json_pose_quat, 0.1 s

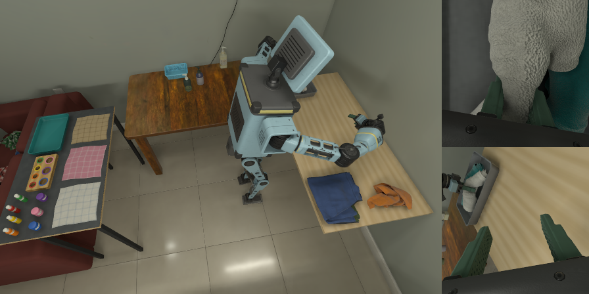R 586 -68 1046, 1 81 -59, 65 -45 -61, 61. L 419 507 847, 0 1 -100, 0 100 1, 22. Base. Camera -348 -890 2207, 5 55 -83, 99 -15 -4
{"right": {"position": [0.586, -0.068, 1.046], "rotation": [0.423, -0.837, -0.307, -0.162], "gripper": 0.061}, "left": {"position": [0.419, 0.507, 0.847], "rotation": [0.000, 0.002, -1.000, -0.003], "gripper": 0.022}, "base": [0.000, 0.000, 0.000]}

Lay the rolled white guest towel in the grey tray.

{"left": {"position": [0.419, 0.506, 0.837], "rotation": [0.000, 0.000, -1.000, -0.003], "gripper": 0.019}}
